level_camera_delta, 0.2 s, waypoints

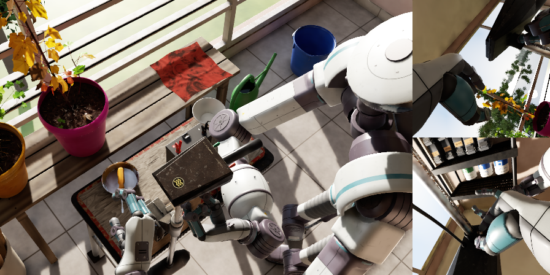R 32 1003 482, -46 -69 56, -72 -8 -69, 3, tips 21 45 152, 23 83 157, 8 54 93. L -143 962 418, -54 44 72, -30 69 -66, 44, tips 22 -26 153, 30 -90 155, 6 -90 154. Camera 1633, 5 84 55, 100 -6 0

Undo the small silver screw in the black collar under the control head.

R488504491500500500497t500497501i501488498m500500500 L500500501t500500500i500500500
